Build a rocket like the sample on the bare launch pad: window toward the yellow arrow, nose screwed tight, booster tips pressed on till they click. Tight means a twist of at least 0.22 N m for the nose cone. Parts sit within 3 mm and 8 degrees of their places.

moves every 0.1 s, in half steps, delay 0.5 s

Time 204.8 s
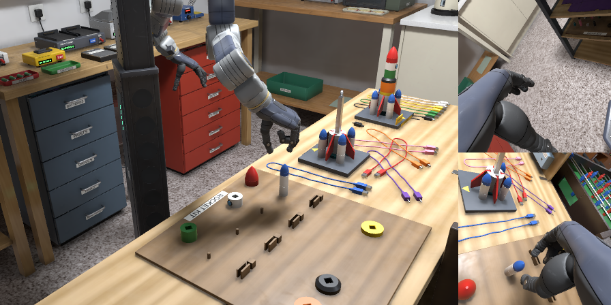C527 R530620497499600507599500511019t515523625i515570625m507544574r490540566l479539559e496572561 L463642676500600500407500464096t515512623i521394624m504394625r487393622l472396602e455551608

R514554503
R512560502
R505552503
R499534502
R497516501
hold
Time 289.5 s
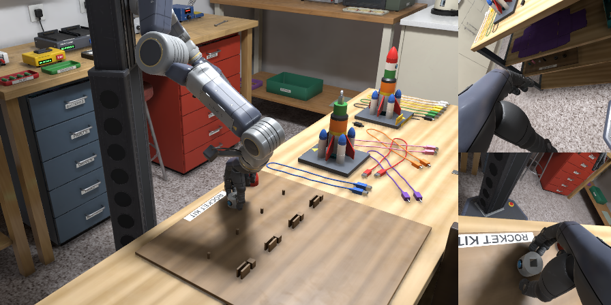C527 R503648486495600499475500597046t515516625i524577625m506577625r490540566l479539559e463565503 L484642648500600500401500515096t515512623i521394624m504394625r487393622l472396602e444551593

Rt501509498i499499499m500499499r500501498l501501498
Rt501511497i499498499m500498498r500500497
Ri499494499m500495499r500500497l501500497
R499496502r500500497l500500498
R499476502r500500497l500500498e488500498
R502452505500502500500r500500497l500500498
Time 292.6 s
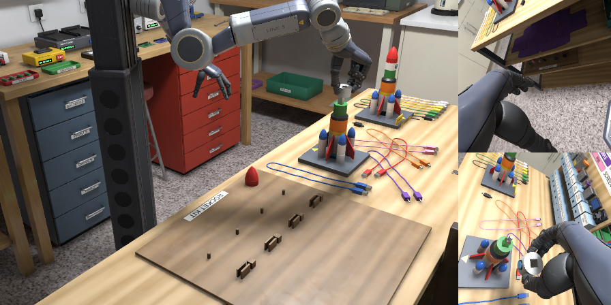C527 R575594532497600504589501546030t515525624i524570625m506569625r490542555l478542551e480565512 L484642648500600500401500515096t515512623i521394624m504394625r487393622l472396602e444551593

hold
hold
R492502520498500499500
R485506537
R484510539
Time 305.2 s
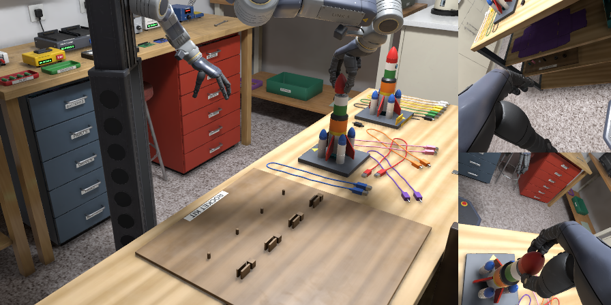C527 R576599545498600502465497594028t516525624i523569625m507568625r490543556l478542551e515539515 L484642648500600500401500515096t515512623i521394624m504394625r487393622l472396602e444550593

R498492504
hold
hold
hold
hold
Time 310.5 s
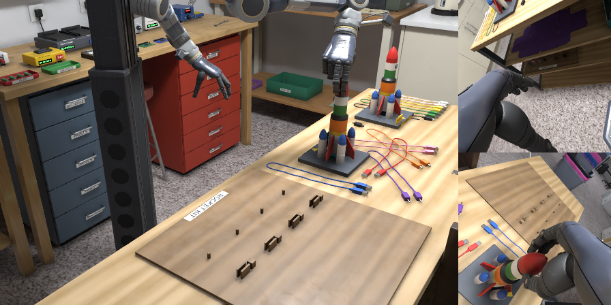C527 R576601546500600500460500408028t515526624i524569625m506568625r490543556l478542551e512545551 L484642648500600500401500515096t515512623i521394624m504394625r487393622l472396602e444550593

R500500500500498500500t502511498i499494499m500495499
R500500500500496500500t501503500i500498500m500499500
R500500500500490500500t500499500i500501500m500501500
R500500500500478500500t500498500i500502500m500502500
R501500498500448500500t500497500i500503500m500503500
R499500497500418500500t500495500i500504500m500505500
R496500500500404500500t500495500i500503500m501504499r500500503l500500503
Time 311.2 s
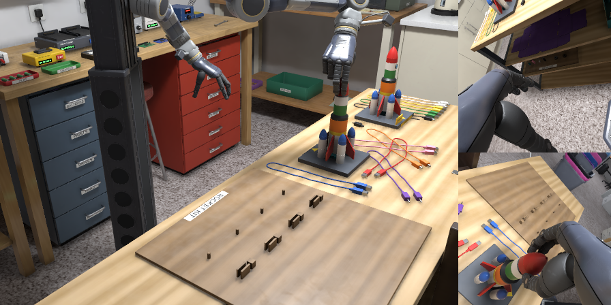C527 R576601546500600500460500408028t515526624i524569625m506569626r490543556l478542551e512545551 L484642648500600500401500515096t515512623i521394624m504394625r487393622l472396602e444550593

R495500502500400500500r500498506l501498505
R496500500500400500500r500499504l501497506
R496500500500402500500r500498505l500499503
R497500501500402500500l500500502
R499500502500400500500r500498503l500500502
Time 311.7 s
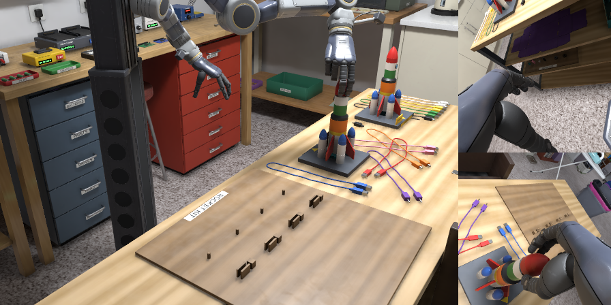C527 R577601546500600500497500400036t515522624i524573625m505573626r490543556l478542551e503554547 L484642648500600500401500515096t515512623i521394624m504394625r487393622l472396602e444550593

R499500502503400499500r500500502
R498498499503402499500r500500502
R499498497501402498500l501500501
R499500497500402500500
R498500499502402501500l501499501
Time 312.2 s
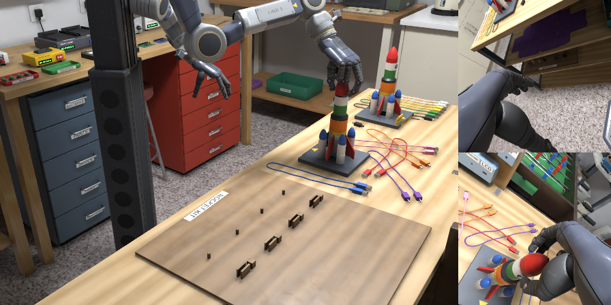C527 R576601546499600499584500446042t514519624i524575625m506576625r490540564l478540557e480568534 L484642648500600500401500515096t515512623i521394624m504394625r487393622l472396602e444550593

R498498499502402501500
R498498499503400499500
R498498499502400501500
R498498499502400501500
R498496499502408501500
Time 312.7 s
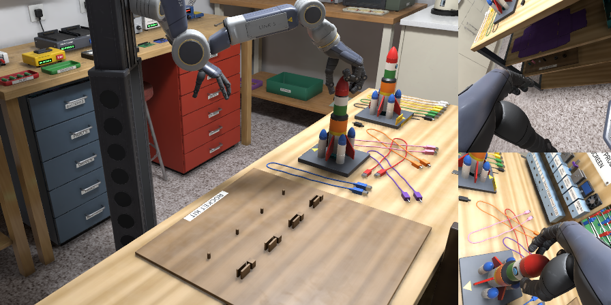C527 R576601546500600499594501535042t514519624i524575625m506576625r490540566l479540559e480568527 L484642648500600500401500515096t515512623i521394624m504394625r487393622l472396602e444550593

R497496501502442501500
R497496501
hold
hold
hold
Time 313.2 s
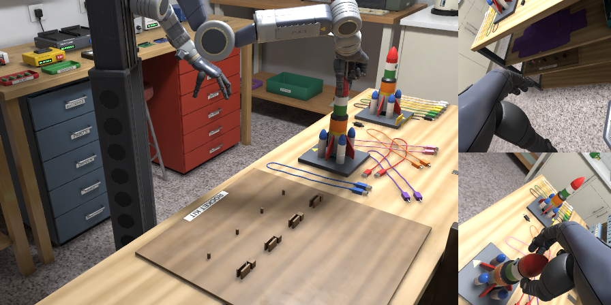C527 R576601546501600499537500593042t514519624i524575625m506576625r490540566l479539560e494560520 L484642648500600500401500515096t515512623i521394624m504394625r487393622l472396602e444550593

hold
Rt501508500i500492500m500492500
R499500502500504500500t501502500i500499500m500499500
Rt501508499i500496499m500497499r500500498l500500499
R497498501500506500500t500499500i500495500m500495500r501500500l500501500
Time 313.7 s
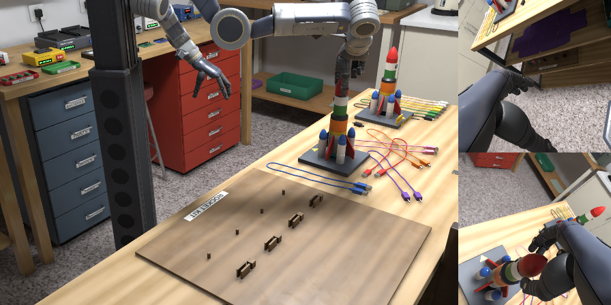C527 R576601546500600500512500599042t514519624i524575625m506576625r490540566l479539560e501555518 L484642648500600500401500515096t515512623i521394624m504394625r487393622l472396602e444550593

R497498501500510500500i500496500m500496500
R497498501500522500500i500501500m500496500r500500501
R499500502498556499500t501505500i500499500m500500499
R499500502498592499500t501511498i499495499m500496499r499500498l500500498
R496498503500608500500t501517496i499492498m500494498r500500497
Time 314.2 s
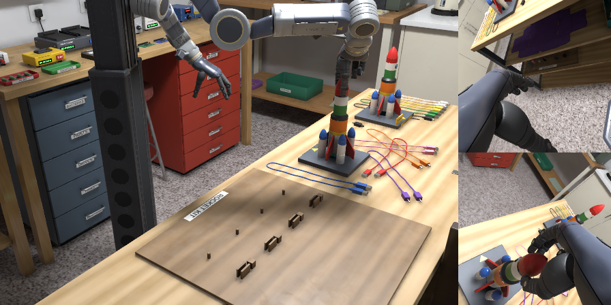C527 R576601545500600500515500599034t515523624i524571625m506572625r490540565l479539559e500556518 L484642648500600500401500515096t515512623i521394624m504394625r487393622l472396602e444550593

R495498504500610500500t503517496i499491498r500500497l501500497
R497498505498608499500m499494498r500500497
R499496506498606499500t505516496i499490498m499492498r500500497l501501498e458518550
R499496506498608499500r500500497l500500498e476510564
R499498506498610499500t505517496m500493498r500500497l500500498e496502568
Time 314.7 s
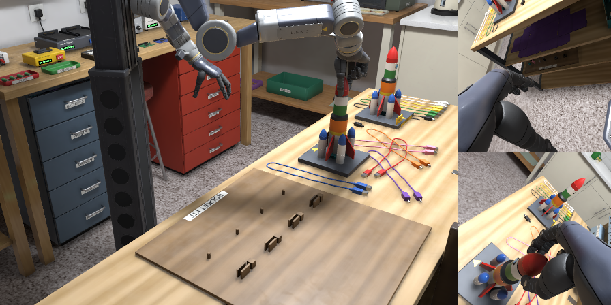C527 R576601545500600499553500585030t514523624i524569625m506568624r490540566l479540559e490563521 L484642648500600500401500515096t515512623i521394624m504394625r487393622l472396602e444550593

R499498506498608499500
R499498506498606499500t505517496r500501497l500501498
R499498506498608499500
R501496507499610502500
R502496505499610502500t506517496r500501499l500501498
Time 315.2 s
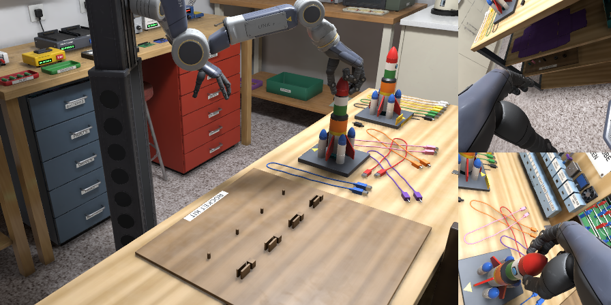C527 R576601545499600500600501499028t513524624i524568625m506567625r490540561l479540555e476570534 L484641648500600500401500515096t515512623i521394624m504394625r487393622l472396602e444550593

R502496505499610502500
R502496505497608501500
R503496504500604500500t507517496r499501499
R501494503500576500500
R501494503500534500500
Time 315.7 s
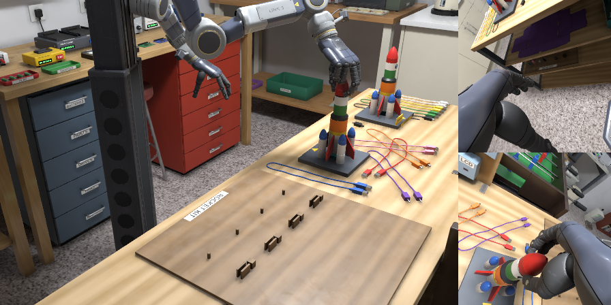C527 R576601545500600501552500414028t513524624i524568625m506567625r490541558l478541553e487565547 L484642648500600500401500515096t515512623i521394624m504394625r487393622l472396602e444550593

hold
hold
R501496503500498500500t505512497i498493498m500495498r500501500
R503496504500494500500t501504500i499498500m500499500r500501500
R504496502502488501500t499499500i500501500m500501500r500499500
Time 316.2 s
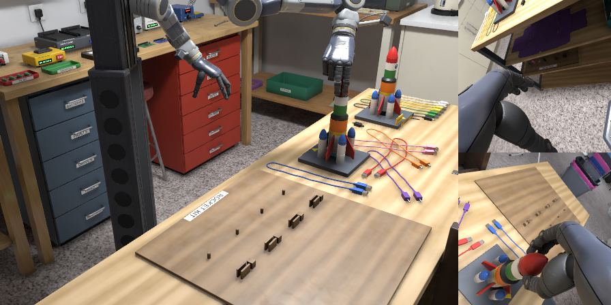C527 R576601545500600500463500407028t513524624i524568626m506567625r490542556l478542551e509546556 L484642648500600500401500515096t515512623i521394624m504394625r487393622l472396602e444550593

R502496501502478501500t499498500i501502500m500502500r500499500
R501498503500448500500t500497500i501503500m500503500
R500498504500416500500t501496500i500505500m500504500
R496500503500402500500t501496500i500505500m500505500r500498503l500500503
R495500502500400500500t501497500r500499506l501498505
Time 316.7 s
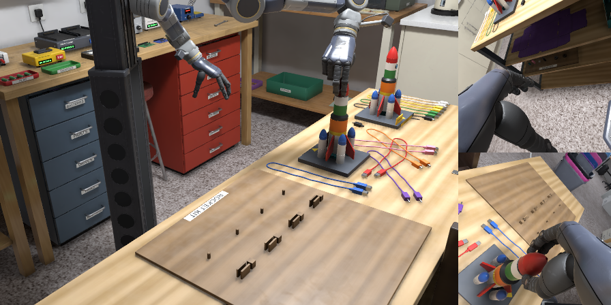C527 R576601545500600499461499408029t514524624i524569626m506567625r490543556l478542551e510545557 L484642648500600500401500515096t515512623i521394624m504394625r487393622l472396602e444550593

R497498501500402500500t501499500i499501500l501497504
R497498501500402500500r500500503l501498504
R497500501500400500500r500500502l500499504
R498500499502400501500r500500502l500500503
R498498499503402499500r500500502
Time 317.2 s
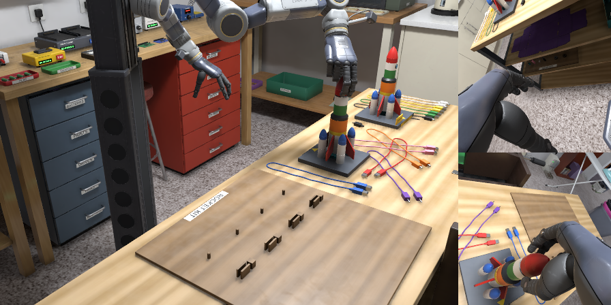C527 R576601546500600500516500401039t514519624i524574626m506573625r490541557l478542552e496558552 L484642648500600500401500515096t515512623i521394624m504394625r487393622l472396602e444551593

R498498499501402498500r500500502
R498498499501404498500r500500502
R500500500503406499500
R501498498503404499500
R498498499500402500500e554480483
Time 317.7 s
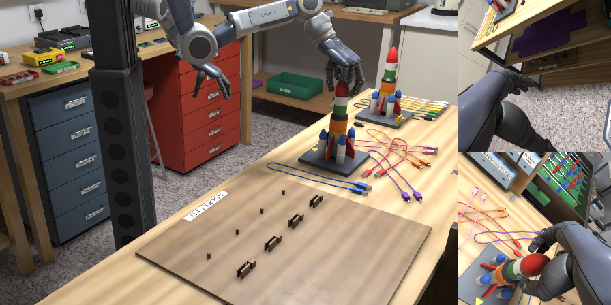C527 R576601546499600500589501454042t515518624i524575626m506576625r490540564l478539559e479569541 L484642648500600500401500515096t515512623i521394624m504394625r487393622l472396602e444551593

R498498499500400500500
R500498500502400501500
R498498499502402501500
R498496499502406501500
R496496498502438501500
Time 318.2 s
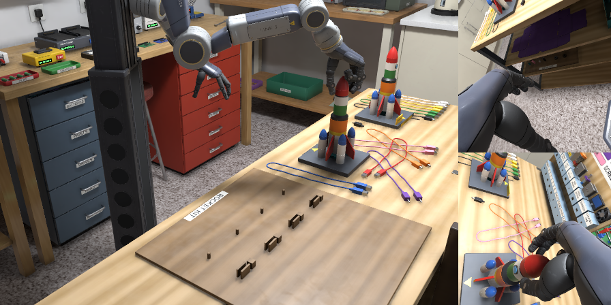C527 R576601546500600499591500542042t515518624i523575626m506576625r490540566l478539559e479569534 L484642648500600500401500515096t515512623i521394624m504394625r487393622l472396602e444551593

R496496498500476500500
hold
hold
R499500502500502500500t500504500i500495500m500497500
R499500502500504500500t500511500i500493500m500489500
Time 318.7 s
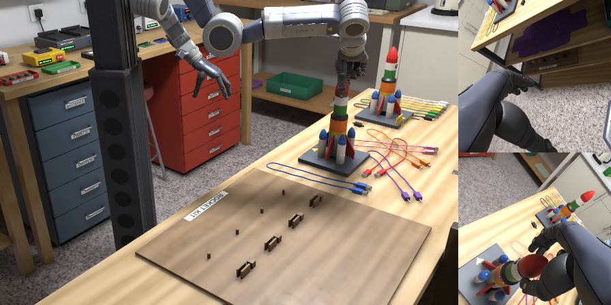C527 R576601546500600500522500597042t515518624i523575626m506576625r490540566l478539559e499558528 L484642648500600500401500515096t515512623i521394624m504394625r487393622l472396602e444550593

R499498502500506500500i500493500
R497498501500506500500t500499500i500493500m500495500
R497500501500510500500t500504499i500497499m500499499
R497500501500522500500t501512497i499495498m500496498r500500498l501500499
R499500502500558500500t502519495i499493497m500493497r500500497l501500497
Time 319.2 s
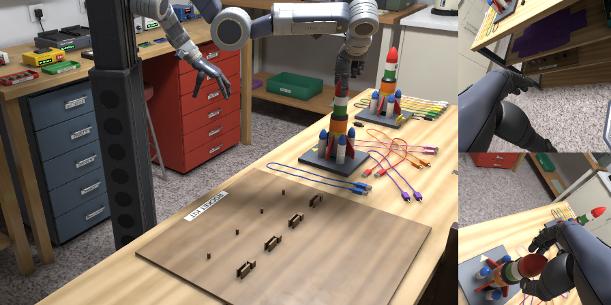C527 R576601546500600500512500599041t515519624i523574626m506575625r490540566l478539559e502556527 L484642648500600500401500515096t515512623i521394624m504394625r487393622l472396602e444550593

R499500502500592500500t503519495i499492498m500492497
R498498504500608500500r500500497l501500497
R498498504500610500500r500500497
R499498506500608500500l500500498e433526537
R499498506498608499500r500500497l500500498e451516551
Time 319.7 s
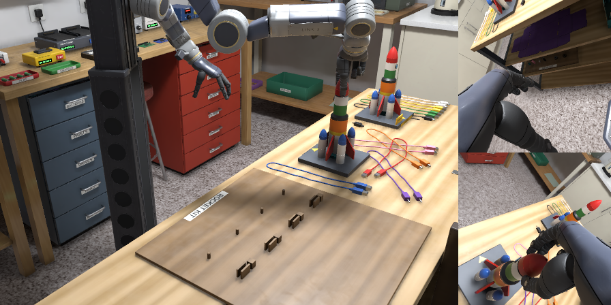C527 R576601546500600500523500597030t514523625i524568626m506568625r490540566l479539559e499558527 L484642648500600500401500515096t515512623i521394624m504394625r487393622l472396602e444550593

R499498506498608499500e468506562
R500498504498610499500t505518496r500501497l500501498e489496569
R499498506498608499500
R499498506498608499500e531480557
R500498504500608500500i498492498r500501499l500501499
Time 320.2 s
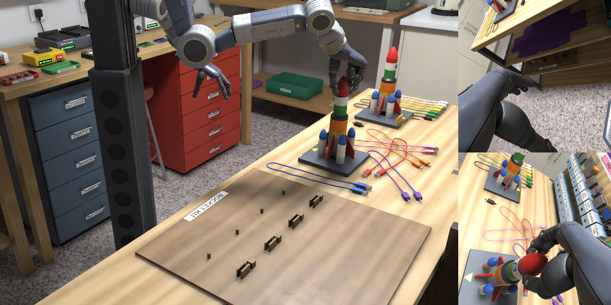C527 R576601545499600500592501539028t513524624i524567625m506567625r490540561l479539555e479569536 L484642648500600500401500515096t515512623i521394624m504394625r487393622l472396602e444550593

R500498504499610502500
R500498504497612501500
R500498504497612501500t506517496i499491498r499501499l500501499
R500496504499606502500
R501496503500600500500
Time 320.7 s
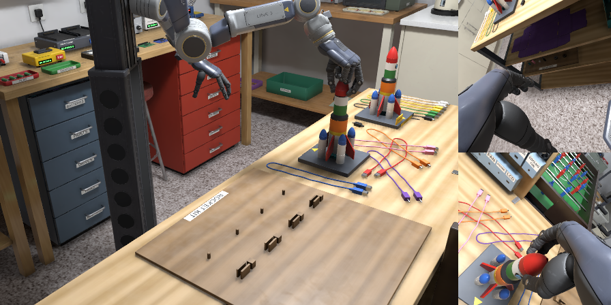C527 R576601545500600500582500442028t513524624i524567625m506568625r490541558l479540552e478567551 L484642648500600500401500515096t515512623i521394624m504394625r487393622l472396602e444551593

R501496503500576500500
R501496503500538500500
hold
hold
R501496503500496500500t503512497i499492498m500494498r500501500
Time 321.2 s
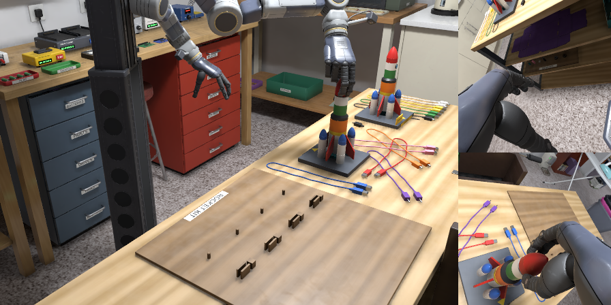C527 R576601545500600500494500400028t514525624i524568626m506568625r490542556l478542551e499552564 L484642648500600500401500515096t515512623i521394624m504394625r487393622l472396602e444551593

R501496503500494500500t501504499i500497499m500498499
R501496503502490501500t499499500i500501500m500501500r500499500
R501498503502478501500t499498500i500502500m500502500r500499500
R501498503500446500500t500497500i500503500m500503500
R499498502501416498500t500496500i500504500m500504500
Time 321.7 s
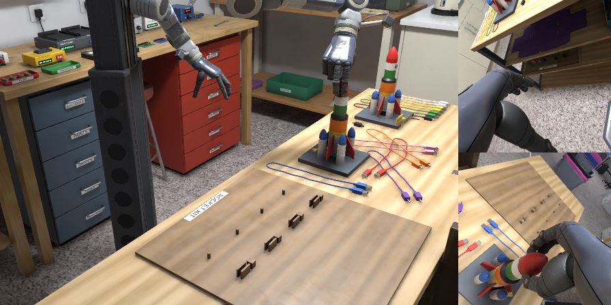C527 R576601545500600500460500408028t515525624i524568626m506568625r490542556l478542551e509542563 L484642648500600500401500515096t515512623i521394624m504394625r487393622l472396602e444551593

R497498501501404498500t500495500i499505500m500505500r500500503l500498504
R497500501500402500500i499503500m501504500r500499503l500499503e415564472
R497500501500400500500m501501500r500499507l501498506
R498500499500400500500l501500503
R498498499500402500500m500499500l500500503
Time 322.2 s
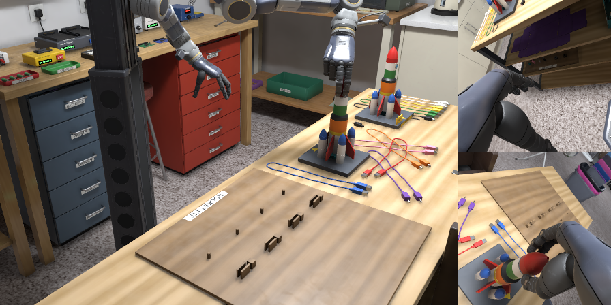C527 R576601546499600500480500402033t515523624i524571626m506572625r490542556l478542551e504548564 L484642648500600500401500515096t515512623i521394624m504394625r487393622l472396602e444551593

R498498499501402498500r500500502l500500502
R498500499501404498500r500500502
R498500499501406498500r500500502
R498498499501406498500l501500501
R498498499502406501500
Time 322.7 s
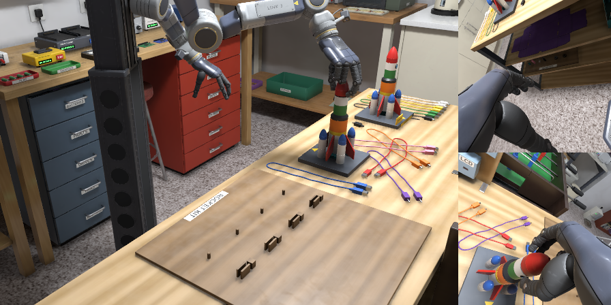C527 R576601546499600500566501425042t515518624i523576626m507576626r490540563l478540556e482565556 L484642648500600500401500515096t515512623i521394624m504394625r487393622l472396602e444550593

R498498499502404501500l500499501
R498500499502402501500l500499501
R498500499502400501500
R498498499503400499500e584462481
R498496499503402499500
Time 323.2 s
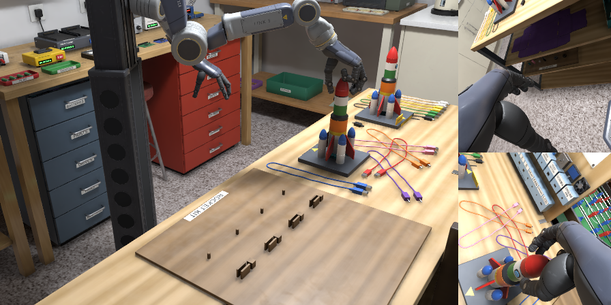C527 R576601546500600499600500505042t515518624i523576626m506575625r490540566l478540559e475569545 L484642648500600500401500515096t515512623i521394624m504394625r487393622l472396602e444551593

R498496499502404501500
R497496496500434500500
R497496496500474500500
R496498500
hold
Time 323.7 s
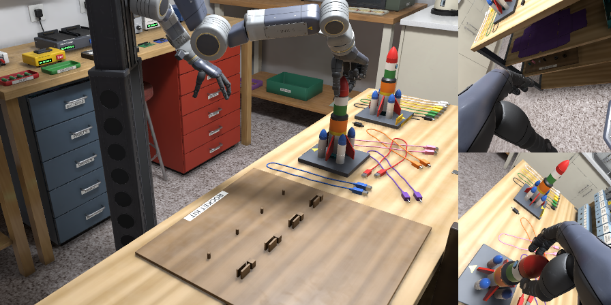C527 R576601546500600499557500582042t515518624i523576626m506575625r490540566l478539560e491563540 L484642648500600500401500515096t515512623i521394624m504394625r487393622l472396602e444551593

hold
hold
R500500500500502500500t500507500i500493500m500493500
R500500500500504500500t500511500m500489500
R497500501500504500500i500493500m500494500
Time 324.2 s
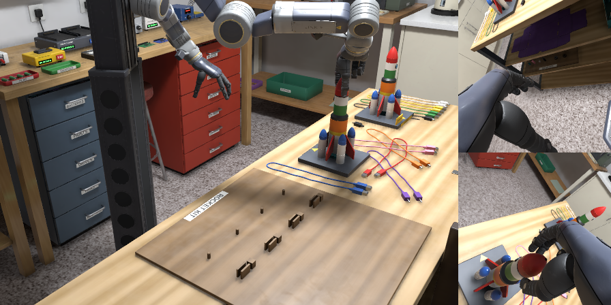C527 R576601545500600500512500599042t515518624i523576626m506575625r490540566l478539560e503556536 L484642648500600500401500515096t515512623i521394624m504394625r487393622l472396602e444550593

R496498503500506500500t501500500m500498500
R498498504500510500500t501506498i500496499m500497498r500500499l500500499
R498498504500522500500t502514496i499494498m500493497r500500497l501500497
R498500504500556500500t502519495i499492498m499492497
R498500504500590500500i499493498r500500497l501501497
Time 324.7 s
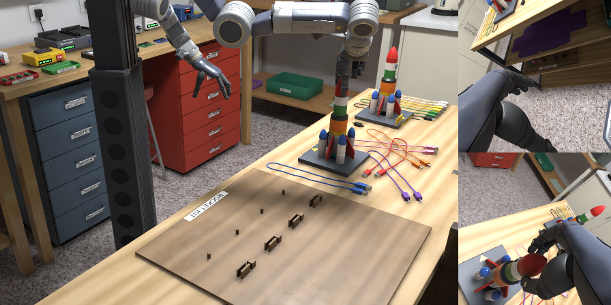C527 R576601545500600500514500599033t515522625i523570626m507569626r490540566l478539560e503556536 L484642648500600500401500515096t515512623i521394624m504394625r487393622l472396602e444550593

R496498503500608500500t503519495i499492498r500500497l501501497
R498498504498612499500
R499498506498610499500m500493498r500500497l500500498e424526533
R499498506501608498500t505518496l500500498e442512551
R499498506501606498500r500501497l500500498e462498568
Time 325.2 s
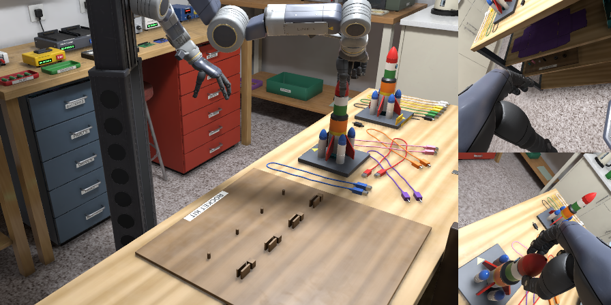C527 R576601545500600500536500593029t514523624i524567625m506566625r490540564l479539557e498560538 L484642648500600500401500515096t515512623i521394624m504394625r487393622l472396602e444550593

R499498506498606499500e483484584
R499498506497606501500r500501498l500501498e502474582
R498498508499606502500
R499498506500608500500
R501498507498610499500t506517496m500492497r500501499l500501499
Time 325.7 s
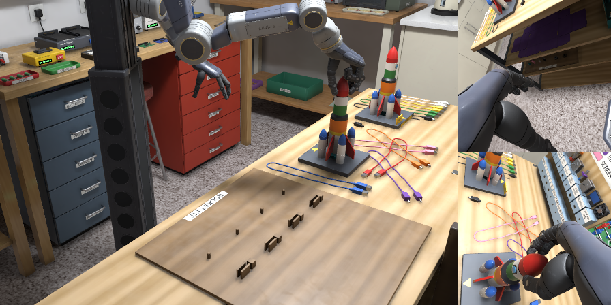C527 R576601545500600500598500519028t512524624i524567625m506567625r490540560l479540554e477568548 L484642648500600500401500515096t515512623i521394624m504394625r487393622l472396602e444550593

R501498507497610501500
R501498507499610502500
R502498505500608500500i499490498m500491497r499501499
R503498504500602500500
R501496503500580500500
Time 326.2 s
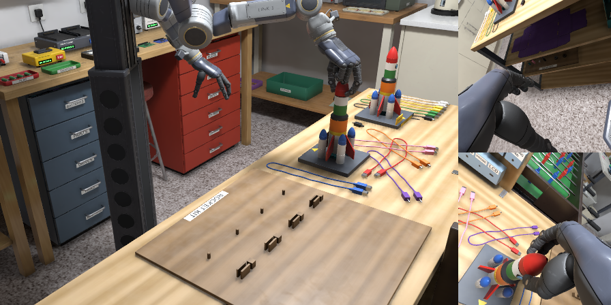C527 R576601545500600501570501428028t513525624i524568625m506567625r490541557l478541551e479562566 L484642648500600500401500515096t515512623i521394624m504394625r487393622l472396602e444551593

R501496503500540500500
hold
hold
Rt503513497i498491498m500493498
R504498502500496500500t501505499i499497499m500497499
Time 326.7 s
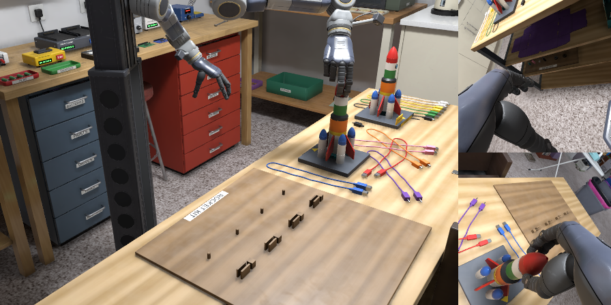C527 R576601545500600500477500403028t514525624i524568626m506568625r490543556l478542551e504543571 L484642648500600500401500515096t515512623i521394624m504394625r487393622l472396602e444551593

R504498502500488500500t499499500i500501500m500501500
R501498503503478499500t500498500i500502500m500502500e478514516
R501498503503448499500t500497500i500503500m500503500
R501500503500416500500t500496500i500503500m500503500
R499500502500402500500t500495500i500505499m501505499r500498503l500499501
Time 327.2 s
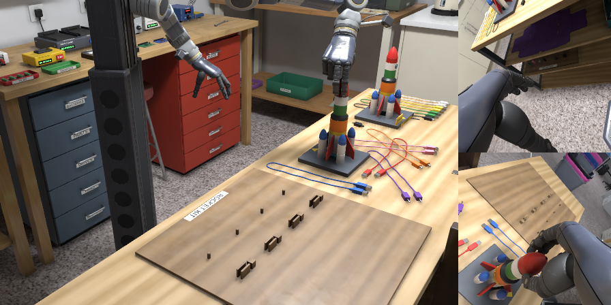C527 R576601545500600500460500408028t515525624i524569626m506568625r490543556l478542550e509538569 L484642648500600500401500515096t515512623i521394624m504394625r487393622l472396602e444551593

R497498501501400498500i500503499m501504499r500498506l501498505e409566493
R497498501501400498500t501498500r500499504l500499504
R496498498498402499500m500500501r500501505l501499506
R498498499498402499500r500500505
R498500499501402498500m500499500l501499504
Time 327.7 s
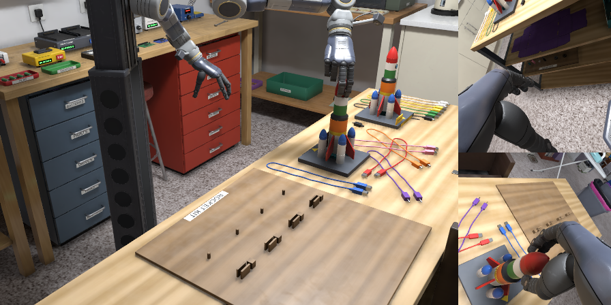C527 R576602546499600500498500400036t514522624i524573626m505573626r490543556l478542550e498547573 L484642648500600500401500515096t515512623i521394624m504394625r487393622l472396602e444550593

R498500499503402499500l500500502
R496500498500400500500l500500501
R498500499500400500500r500500501
R498500499502402501500
R498498499503402499500e558486480
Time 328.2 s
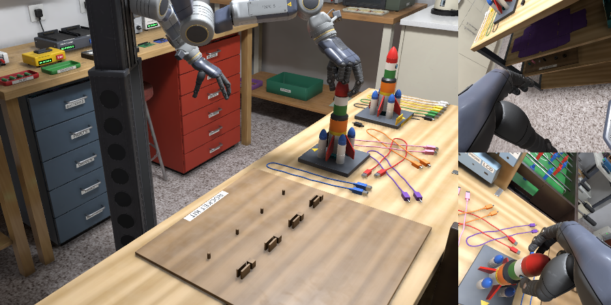C527 R576601546499600499579500438042t515519624i524576625m506576626r490541563l479539557e478562566 L484642648500600500401500515096t515512623i521394624m504394625r487393622l472396602e444550593

R498498499503400499500
R498500499502400501500
R498498499502400501500
R496498498502400501500
R497496496500408500500
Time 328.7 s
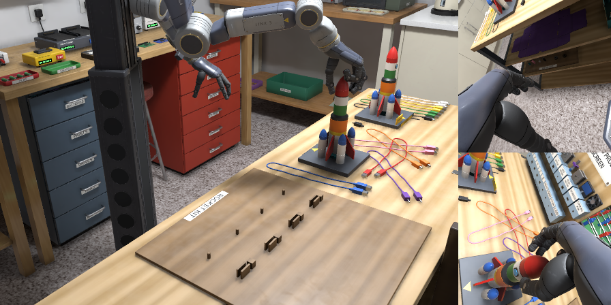C527 R576601546500600499597501526042t515518624i524576625m506575625r490541566l478539559e479566554 L484642648500600500401500515096t515512623i521394624m504394625r487393622l472396602e444550593

R497496496500442500500
hold
hold
hold
hold
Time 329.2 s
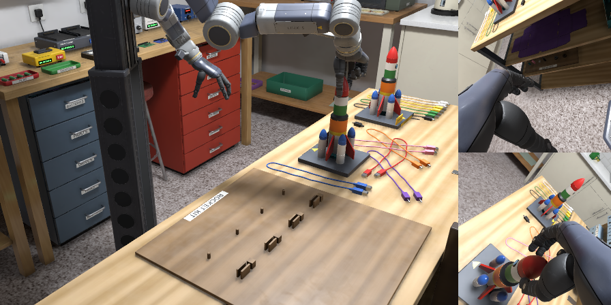C527 R576602546500600500537500593043t515518624i524576625m506575625r490541566l478539559e499558546 L484642648500600500401500515096t515512623i521394624m504394625r487393622l472396602e444551593

R497500501500502500500t500504500i500496500m500496500
R499500502500504500500t500511500i500489500m500489500
R499500502500504500500t500504500i500499500m500499500
R497498501500506500500t500509498i499498499m500498499r500500498l501500498
R496498503500510500500t501514496i499498499m500498498r500500497e496502512
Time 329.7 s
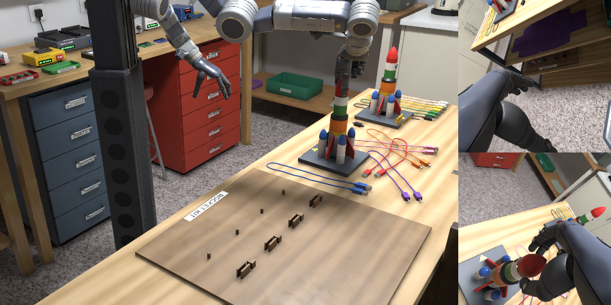C527 R576601546501600500512500599043t515518624i524576625m506575625r490541566l478539559e505553543 L484642648500600500401500515096t515512623i521394624m504394625r487393622l472396602e444550593

R498498504500522500500t501515496i499495499m500495498r500500497l501500497
R499498506500556500500t502516496i499494499m500494498r500500497
R499498506500592500500r500500497l501500498
R499498506500608500500m500495499r500500497l500500498
R499498506500610500500t502516496r500500497l500500498e409538536
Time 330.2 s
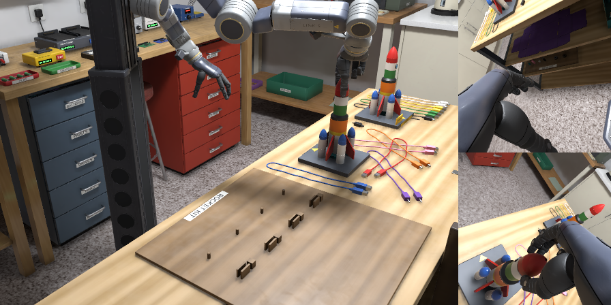C527 R576601545500600500515500599033t515522624i524571625m506571625r490541566l479539559e505554543 L484642648500600500401500515096t515512623i521394624m504394625r487393622l472396602e444550593

R499498506500608500500t503516496l500500498
R501498507501604498500t504516496r500501497l500501498e433516533
R501498507499600497500t505516496l500501498
R501498507498598499500
R501498507500598500500
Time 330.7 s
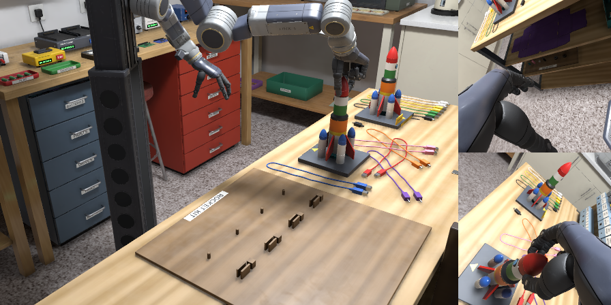C527 R576601545499600500569501572029t514524624i523568624m506568624r490540561l479539555e491562550 L484641648500600500401500515096t515512623i521394624m504394625r487393622l472396602e444550593

R501498507500600500500t506516496r500501499l500501499e512472558
R501498507498604499500
R501498507497608501500
R502500505499610502500t506515497i500494499r500501499l500501500
R503498504500612500500
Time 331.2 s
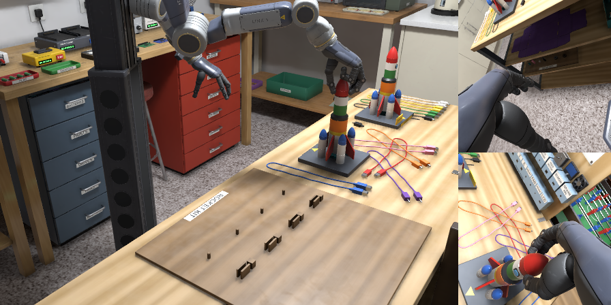C527 R576601545500600500599500485029t512525623i523568624m506569624r490541557l478540552e475566559 L484642648500600500401500515096t515512623i521394624m504394625r487393622l472396602e444550593

R503498504500610500500t506514497i499493499m499492498
R502498501499604502500e609414494
R502498501499592502500
R502496501498558499500
Rt503513497i499491498
